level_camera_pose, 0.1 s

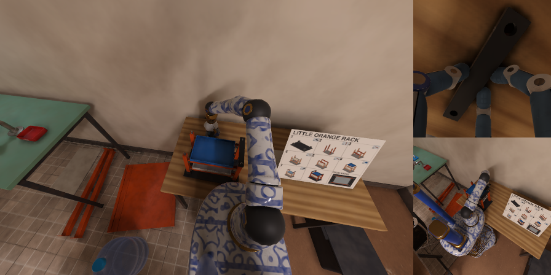R 30 779 583, 1 100 0, -99 1 12, 25, tips 0 -24 146, 14 11 145, -15 11 144. Base. Camera 1553, 0 81 59, 100 0 0
R507695396501600500401501512025t500500500i500500500m500500500 B500500500

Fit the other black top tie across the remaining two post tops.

R507695396501600500401501512010t500510497i495493497m504494498
